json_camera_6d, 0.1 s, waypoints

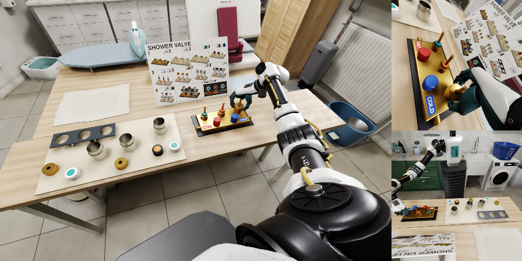R 215 -120 831, -1 63 77, -86 -40 31, 42, tips 15 18 124, 24 75 126, 6 75 126, -10 40 66, -21 39 59. Base. Camera 630, 2 -63 -78
{"arm": {"position": [0.215, -0.120, 0.831], "rotation": [-0.503, 0.664, -0.553, -0.864, -0.397, 0.308], "gripper": 0.042, "thumb": [0.015, 0.018, 0.124], "index": [0.024, 0.075, 0.126], "middle": [0.006, 0.075, 0.126], "ring": [-0.010, 0.040, 0.066], "little": [-0.021, 0.039, 0.059]}, "base": [0.000, 0.000, 0.000]}

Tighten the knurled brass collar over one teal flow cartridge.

{"arm": {"position": [0.214, -0.120, 0.831], "rotation": [-0.448, 0.693, -0.565, -0.894, -0.356, 0.272], "gripper": 0.026, "thumb": [0.016, 0.030, 0.122], "index": [0.023, 0.069, 0.124], "middle": [0.006, 0.068, 0.124], "ring": [-0.010, 0.040, 0.065], "little": [-0.021, 0.039, 0.059]}, "base": [0.000, 0.000, 0.000]}
